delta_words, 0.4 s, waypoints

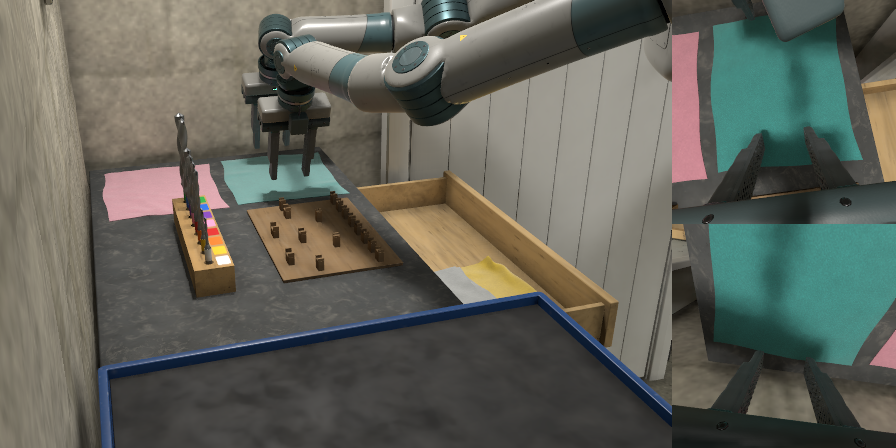R -146 530 1630, -10 93 34, -96 0 -29, 55. L -95 530 1436, -11 93 34, 96 0 29, 54. Camera 1378, 0 41 91, 100 1 0

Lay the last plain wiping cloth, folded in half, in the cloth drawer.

R left 3 down 26 near 12 tipaway 0 L left 1 down 26 near 5
